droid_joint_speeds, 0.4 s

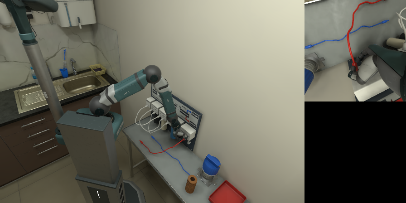R joints 66 54 109 -7 -141, 254 -516 980, -4 -84 -53, 33 49 -80, 5, tips 20 33 106, 18 60 108, 7 45 62. Torso joints 859. Base. Camera -620 -429 1933, 79 15 -59, 21 -98 3

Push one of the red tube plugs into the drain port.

[0.04, -0.03, 0.14, -0.12, 0.00, 1.00, 0.001, 0.053, -0.028, 0.010, -0.045, -0.025, 0.000, -0.003, 0.016, 0.000, 0.000, 0.000, 0.000]
